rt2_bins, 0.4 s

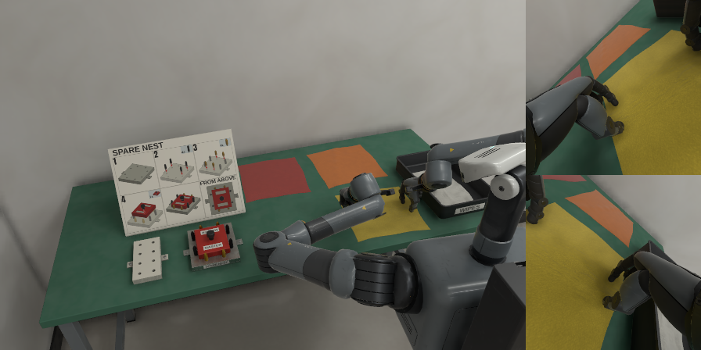R 569 -107 837, 0 -1 -100, 100 3 0, 16, tips 17 25 124, 26 72 125, 6 44 75, -13 40 67. L 563 94 837, 1 0 -100, -100 -4 -1, 18, tips 17 -24 124, 26 -75 126, 6 -44 75, -13 -40 67. Base. Camera -481 495 1778, 81 -8 -58, -13 -99 -6

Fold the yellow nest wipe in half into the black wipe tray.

0 128 128 128 128 128 128 224 128 130 128 128 128 128 128 128 128 128 128 128 128 128 128 128 128 128 255 128 123 128 128 127 127 128 128 128 128 128 128 128 128 128
